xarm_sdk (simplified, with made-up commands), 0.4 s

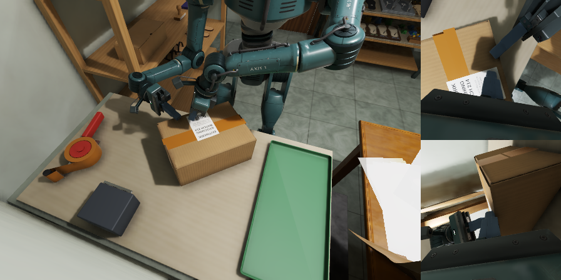R 421 -241 146, 49 85 -17, -12 -13 -98, 0. L 417 -186 152, 5 -37 -93, -99 -10 -2, 0. Base. Camera 877 -22 682, -57 -13 -81, -20 98 -1
right.set_servo_cartesian([420.9, -240.6, 145.7, -100.0, 2.2, -30.2])
right.set_gripper_position(0)
left.set_servo_cartesian([417.0, -186.1, 152.0, -179.0, -21.8, -84.5])
left.set_gripper_position(0)
base.move(0.0, 0.0, 0.0)

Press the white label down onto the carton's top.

right.set_servo_cartesian([422.4, -236.8, 136.2, -101.4, 2.9, -30.2])
right.set_gripper_position(2)
left.set_servo_cartesian([395.7, -156.2, 147.2, -179.9, -21.9, -84.4])
left.set_gripper_position(7)
